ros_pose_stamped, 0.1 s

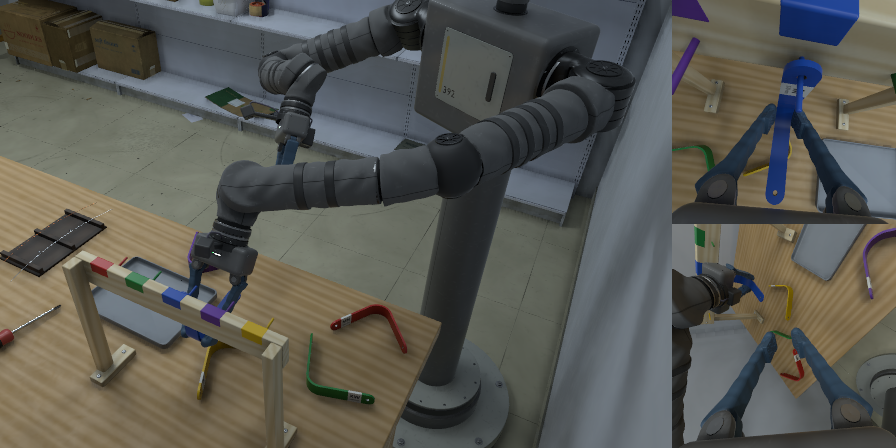R 548 -61 227, 55 46 -69, -23 -72 -66, 24. L 798 92 139, 54 26 -80, 43 -90 0, 24. Camera 1024 714 872, -50 -61 -61, -80 60 4
right_pose: {position: {x: 0.5484, y: -0.0606, z: 0.2267}, orientation: {x: -0.897, y: 0.208, z: -0.237, w: 0.311}}
right_gripper: {position: 0.0240}
left_pose: {position: {x: 0.7979, y: 0.0918, z: 0.1393}, orientation: {x: -0.926, y: -0.211, z: -0.305, w: 0.071}}
left_gripper: {position: 0.0244}

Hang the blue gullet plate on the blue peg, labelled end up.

right_pose: {position: {x: 0.5483, y: -0.0607, z: 0.2267}, orientation: {x: -0.897, y: 0.208, z: -0.237, w: 0.311}}
left_pose: {position: {x: 0.7978, y: 0.0918, z: 0.1392}, orientation: {x: -0.926, y: -0.211, z: -0.304, w: 0.072}}
left_gripper: {position: 0.0496}
